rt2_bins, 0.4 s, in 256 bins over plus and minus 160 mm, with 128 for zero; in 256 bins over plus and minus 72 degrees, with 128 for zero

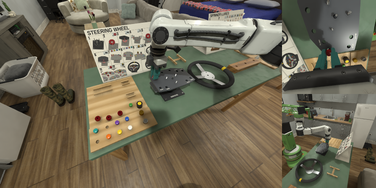R 843 -50 113, 0 -1 -100, -100 0 0, 17. Base. Camera 512 166 440, 58 -24 -78, -39 -92 0

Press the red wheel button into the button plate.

0 128 128 125 128 128 128 229 128 128 128
